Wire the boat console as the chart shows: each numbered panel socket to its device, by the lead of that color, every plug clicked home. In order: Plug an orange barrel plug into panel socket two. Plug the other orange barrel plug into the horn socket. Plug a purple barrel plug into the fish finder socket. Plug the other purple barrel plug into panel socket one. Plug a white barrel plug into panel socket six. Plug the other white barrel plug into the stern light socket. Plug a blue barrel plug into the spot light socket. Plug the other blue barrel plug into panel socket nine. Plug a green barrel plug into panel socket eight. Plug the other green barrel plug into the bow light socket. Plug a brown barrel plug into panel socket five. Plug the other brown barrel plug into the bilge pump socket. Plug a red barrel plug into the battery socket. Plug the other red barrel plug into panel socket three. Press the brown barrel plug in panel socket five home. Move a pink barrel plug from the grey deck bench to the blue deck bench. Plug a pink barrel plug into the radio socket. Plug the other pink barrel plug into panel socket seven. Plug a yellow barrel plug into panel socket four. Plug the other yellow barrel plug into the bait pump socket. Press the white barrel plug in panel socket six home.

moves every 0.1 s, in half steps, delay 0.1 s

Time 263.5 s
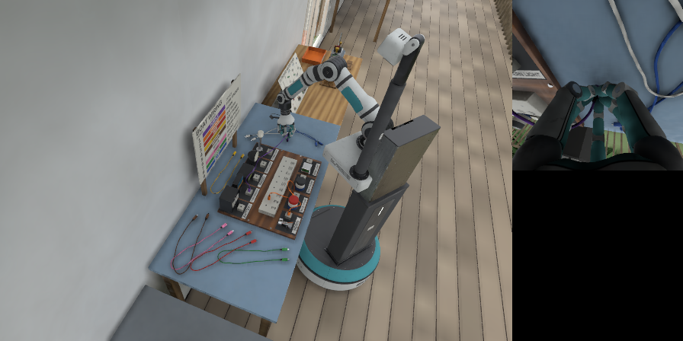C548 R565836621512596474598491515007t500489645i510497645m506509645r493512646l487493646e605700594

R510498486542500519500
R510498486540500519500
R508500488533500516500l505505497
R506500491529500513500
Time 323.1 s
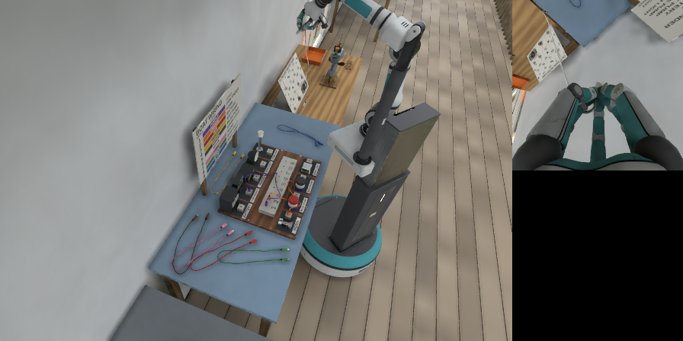C548 R567675644461588528419453535000t500492645i507497644m505506644r497508644l492496645e665657567

Rm483478477
hold
hold
hold
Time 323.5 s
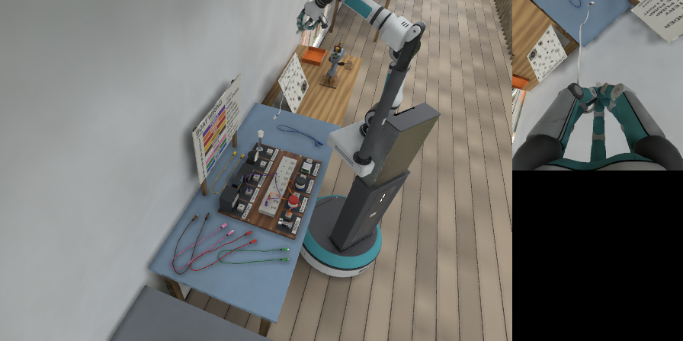C548 R567675644461588528419453535000t500492645i507497644m505506644r497508644l492496645e665657567

hold
hold
hold
hold
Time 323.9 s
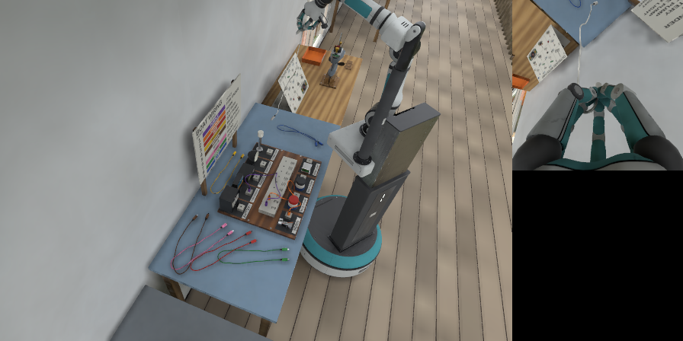C548 R567675644461588528419453535000t500492645i507498644m505506644r497508644l492496645e665657567

hold
hold
hold
hold
